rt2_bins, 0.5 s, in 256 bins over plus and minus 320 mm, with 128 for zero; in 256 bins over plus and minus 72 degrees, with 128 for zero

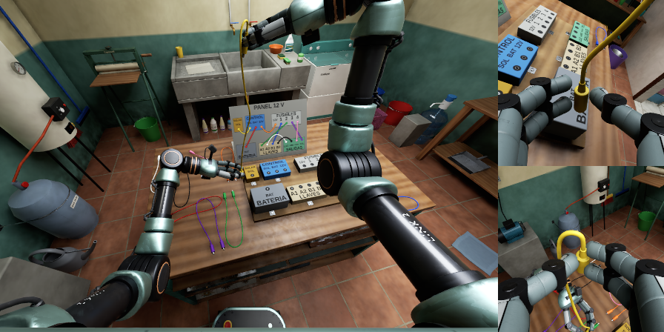R 584 -1 639, 28 87 -40, 94 -33 -6, 4, tips 0 -11 145, 12 11 146, -12 10 146. L 565 36 229, 13 -92 -38, -88 -29 38, 16, tips 0 17 145, 12 -16 146, -12 -16 147. Base. Head 0 48. Camera 134 1 746, 67 0 -74, 0 -100 0

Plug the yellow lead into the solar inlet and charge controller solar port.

0 128 128 128 128 128 128 255 128 128 128 128 128 128 128 128 128 128 128 128 128 128 128 255 128 127 128 128 129 128 128 130 128 128 128 128 128 128
